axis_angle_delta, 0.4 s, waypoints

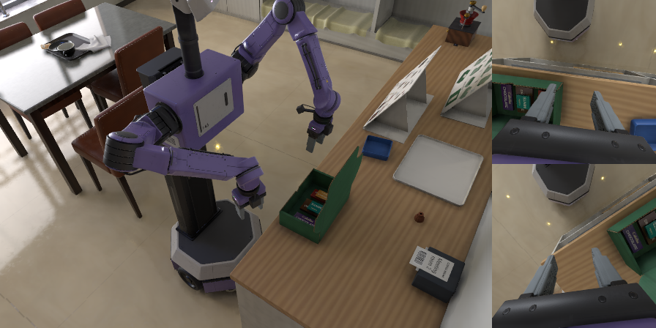R 439 -203 186, -8 10 -99, 36 93 6, 59. L 435 210 159, -10 -9 -99, 3 100 -9, 60. Base. Camera 950 -789 1174, -47 53 -71, 79 61 -6

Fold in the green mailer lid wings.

right position: 4.7 1.0 -0.1; rotation: 0.22 0.24 -0.95 29.8; gripper: 5.8
left position: 3.6 2.2 1.0; rotation: -0.12 0.23 0.97 37.1; gripper: 5.7
